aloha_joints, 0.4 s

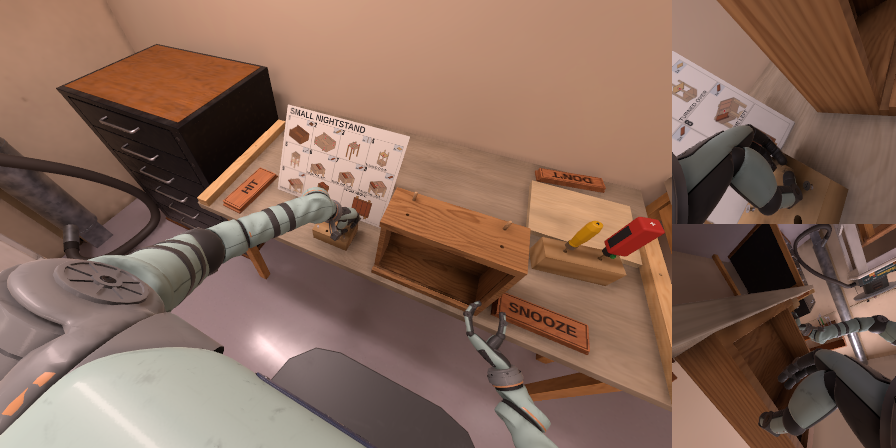R joints 0 23 -29 71 -18 57 -92, 428 -174 820, 96 2 28, -3 100 2, 42, tips 13 12 105, 17 67 106, 3 67 106. L joints 30 36 -38 72 58 -47 13, 533 236 766, 0 -1 -100, -91 42 0, 5, tips 15 -27 90, 15 -51 92, 6 -37 62. Torso joints 318. Base. Head 27 50. Camera 89 35 1440, 53 29 -80, 45 -89 -3
[0.530, 0.629, -0.657, 1.252, 1.016, -0.819, 0.227, 0.06, 0.015, -0.027, 0.090, 0.015, -0.051, 0.092, 0.006, -0.037, 0.062, 0.005, 0.401, -0.509, 1.243, -0.317, 0.989, -1.614, 0.53, 0.013, 0.012, 0.105, 0.017, 0.067, 0.106, 0.003, 0.067, 0.106, 0.318, 0.000, 0.000, 0.000, 0.471, 0.872]

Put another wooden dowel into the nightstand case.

[0.530, 0.629, -0.657, 1.252, 1.016, -0.819, 0.227, 0.00, 0.015, -0.030, 0.090, 0.015, -0.044, 0.091, 0.005, -0.037, 0.062, 0.005, 0.401, -0.509, 1.243, -0.317, 0.989, -1.614, 0.53, 0.013, 0.011, 0.105, 0.017, 0.067, 0.106, 0.003, 0.068, 0.105, 0.318, 0.000, 0.000, 0.000, 0.470, 0.871]
